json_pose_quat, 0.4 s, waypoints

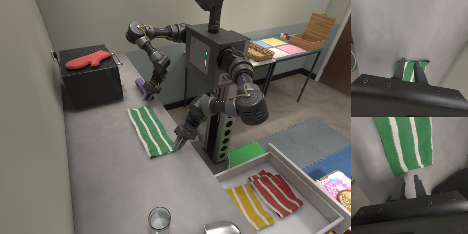R 453 -110 962, 53 0 -85, 85 0 53, 24. L 452 362 962, 53 0 -85, 85 0 53, 24. Camera 772 1011 1739, -34 -70 -63, -90 43 0
{"right": {"position": [0.453, -0.110, 0.962], "rotation": [0.195, 0.681, 0.679, 0.194], "gripper": 0.024}, "left": {"position": [0.452, 0.362, 0.962], "rotation": [0.194, 0.681, 0.679, 0.194], "gripper": 0.024}}

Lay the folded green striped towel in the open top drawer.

{"right": {"position": [0.451, -0.113, 0.980], "rotation": [0.196, 0.680, 0.679, 0.195]}, "left": {"position": [0.450, 0.365, 0.980], "rotation": [0.192, 0.682, 0.678, 0.194]}}
